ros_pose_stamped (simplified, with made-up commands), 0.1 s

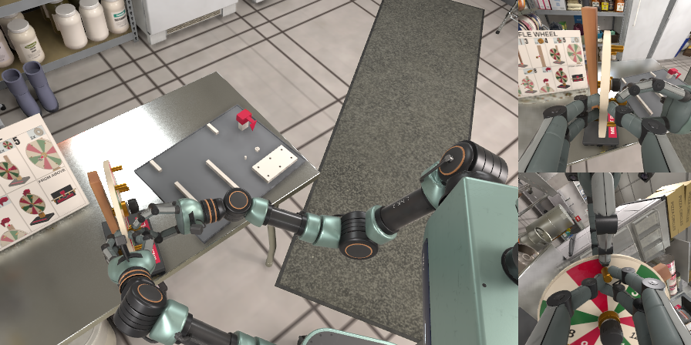R 732 -69 252, 84 53 10, 19 -46 87, 0, tips 0 -7 145, 12 13 147, -12 -1 143. L 743 -30 271, 49 -73 -48, -83 -56 0, 6, tips 0 11 145, 12 -12 146, -12 -12 147. Base. Camera 438 333 1127, 6 -58 -81, -98 -20 8
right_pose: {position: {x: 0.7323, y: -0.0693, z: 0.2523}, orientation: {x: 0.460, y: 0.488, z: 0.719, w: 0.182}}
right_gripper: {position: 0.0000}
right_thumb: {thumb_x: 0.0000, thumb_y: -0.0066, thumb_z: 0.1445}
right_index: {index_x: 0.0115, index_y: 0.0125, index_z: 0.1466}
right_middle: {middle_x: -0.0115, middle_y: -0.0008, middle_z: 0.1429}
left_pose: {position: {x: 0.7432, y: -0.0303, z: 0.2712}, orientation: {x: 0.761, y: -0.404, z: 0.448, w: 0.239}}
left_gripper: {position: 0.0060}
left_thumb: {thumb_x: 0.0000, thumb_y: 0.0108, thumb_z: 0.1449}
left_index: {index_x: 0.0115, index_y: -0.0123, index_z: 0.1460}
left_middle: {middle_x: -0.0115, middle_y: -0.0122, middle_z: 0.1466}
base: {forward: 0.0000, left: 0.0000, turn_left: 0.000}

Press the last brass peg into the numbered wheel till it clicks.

right_pose: {position: {x: 0.7325, y: -0.0688, z: 0.2519}, orientation: {x: 0.460, y: 0.488, z: 0.719, w: 0.182}}
right_thumb: {thumb_x: 0.0000, thumb_y: 0.0114, thumb_z: 0.1352}
right_index: {index_x: 0.0115, index_y: -0.0124, index_z: 0.1339}
right_middle: {middle_x: -0.0115, middle_y: -0.0083, middle_z: 0.1390}
left_pose: {position: {x: 0.7414, y: -0.0307, z: 0.2710}, orientation: {x: 0.760, y: -0.405, z: 0.447, w: 0.241}}
left_gripper: {position: 0.0000}
left_thumb: {thumb_x: 0.0000, thumb_y: 0.0119, thumb_z: 0.1449}
left_index: {index_x: 0.0115, index_y: -0.0134, index_z: 0.1460}
left_middle: {middle_x: -0.0115, middle_y: -0.0132, middle_z: 0.1466}
